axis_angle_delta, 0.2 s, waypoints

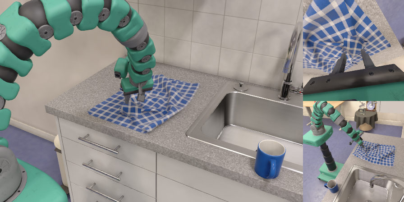R 643 -28 77, 28 36 -89, -79 61 0, 45. Camera -257 -625 713, 74 43 -51, 49 -87 -1

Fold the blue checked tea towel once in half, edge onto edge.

position: -0.6 0.2 -0.4; rotation: 0.11 -0.41 0.90 2.7
